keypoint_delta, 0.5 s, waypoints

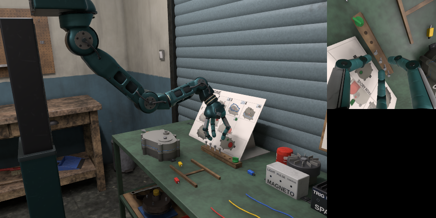R 218 416 1141, 1 100 -2, -87 2 50, 41, tips 0 -36 153, 23 13 153, -21 12 152. Base. Camera 520, -1 24 97, 100 5 0

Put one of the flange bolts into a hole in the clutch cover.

R521517489476502515522500492t500515498i491494498m508496498 B500500500
